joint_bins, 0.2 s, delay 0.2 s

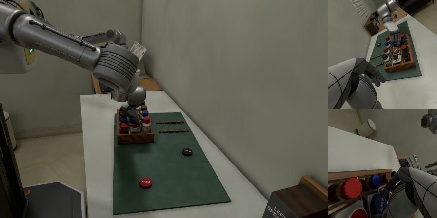R joints 65 49 -102 110 64 -15 -39, 543 -59 86, 38 17 -91, -40 92 0, 25, tips 14 21 134, 16 77 135, 7 47 70, -11 45 62. L joints 24 56 -19 111 84 -75 -34, 573 309 212, 0 0 -100, -34 94 0, 60, tips 12 -13 134, 26 -89 136, 7 -89 135, -11 -44 71. Torso joints 817. Base. Camera 310 -1050 636, 33 84 -43, 94 -34 7

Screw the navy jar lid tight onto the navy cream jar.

86 111 169 133 67 79 186 26 128 128 129 128 128 128 128 128 128 128 130 127 128 128 128 127 128 128 128 147 128 128 128 128 128 128 128 128 128 128 128 128 128 128 128 128
